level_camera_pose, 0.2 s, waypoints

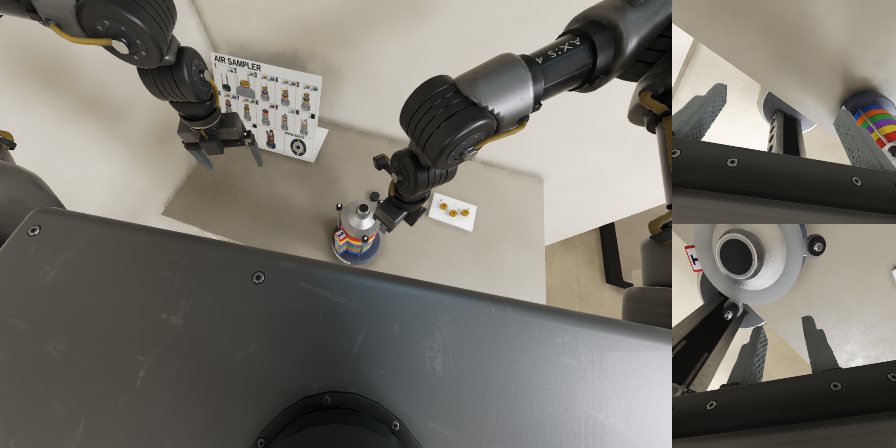R 129 483 211, 0 100 0, 73 0 68, 37. L -244 435 348, 0 100 0, 99 0 10, 110. Base. Camera 751, 0 92 40, 100 0 0
R532621303500600500573500568037 L439609337500600500599500510110 B500500500

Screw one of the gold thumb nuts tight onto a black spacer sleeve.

R545626309500600500563500577037
